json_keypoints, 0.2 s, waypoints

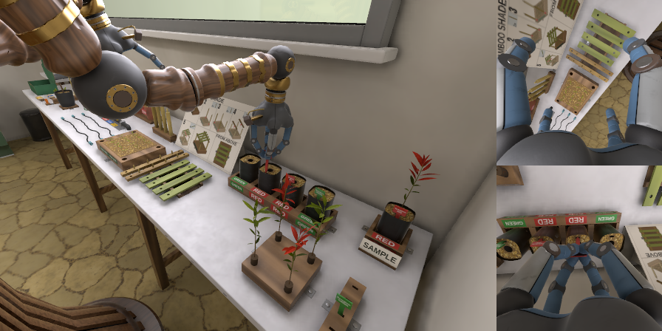R 717 -233 189, 0 6 -100, 74 67 4, 3, tips 0 -12 178, 11 -1 178, -1 11 178, -13 0 177. L 519 203 367, 32 -3 -95, -31 -95 -8, 195, tips 0 110 179, 110 0 179, 0 -110 179, -110 0 179. Base. Camera 157 -636 561, 64 56 -53, 67 -74 2
{"right": {"points": [717.0, -240.2, 308.5, 708.2, -241.0, 188.3, 724.9, -225.7, 189.1], "thumb": [0.0, -11.7, 177.9], "index": [11.5, -1.1, 178.3], "middle": [-0.6, 10.6, 178.3], "ring": [-12.6, -0.2, 177.5]}, "left": {"points": [479.9, 206.8, 480.6, 485.6, 101.3, 358.7, 552.3, 305.4, 375.5], "thumb": [0.0, 109.7, 178.8], "index": [109.8, 0.0, 178.8], "middle": [0.0, -109.8, 178.8], "ring": [-109.8, 0.0, 178.8]}, "base": [0.0, 0.0, 0.000]}

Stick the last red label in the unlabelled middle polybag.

{"right": {"points": [719.0, -239.9, 306.1, 711.2, -239.9, 186.0, 726.0, -226.4, 186.7], "thumb": [0.0, 0.4, 170.2], "index": [-4.6, 2.9, 168.3], "middle": [5.9, -5.4, 168.3], "ring": [-0.1, -5.1, 170.0]}, "left": {"points": [480.0, 206.9, 480.5, 485.7, 101.4, 358.7, 552.4, 305.5, 375.4]}, "base": [0.0, -0.1, 0.000]}
